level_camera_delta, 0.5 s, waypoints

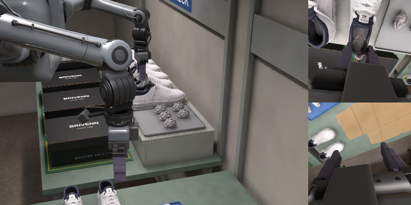R -85 569 867, 0 100 0, 3 0 -100, 94. L -64 702 1877, 0 100 0, 27 0 -96, 34. Base. Camera 1004, 0 42 91, 100 0 0

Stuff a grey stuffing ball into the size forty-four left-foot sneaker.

R499500500 L498550500500499499495 B500500500
